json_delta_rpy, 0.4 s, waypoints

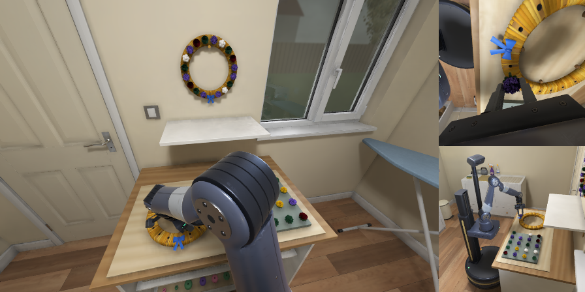R 404 201 114, 17 -29 -94, 86 50 0, 35. Base. Head -10 30. Camera 30 139 691, 85 -15 -50, -17 -98 0

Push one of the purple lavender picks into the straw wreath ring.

{"arm": {"position": {"x": -0.5, "y": -0.2, "z": -4.8}, "rotation": {"roll": 0.2, "pitch": -0.1, "yaw": 0.0}, "grip": 0.23}, "base": {"forward": 0.1, "left": -0.5, "turn_left": 0.0}, "head": {"pan": 0.0, "tilt": 0.4}}
